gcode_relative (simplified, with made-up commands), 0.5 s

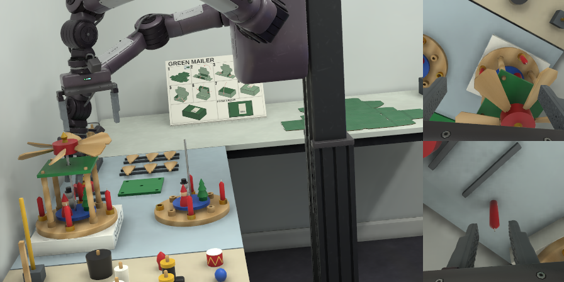R 636 -31 88, 15 20 -97, -80 61 0, 36. L 504 271 321, 0 0 -100, 93 36 0, 110. Base. Camera 234 1754 649, -1 -96 -26, -100 3 -9

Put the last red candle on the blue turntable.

T1 G91 G1 X6.6 Y10.4 Z-37.2
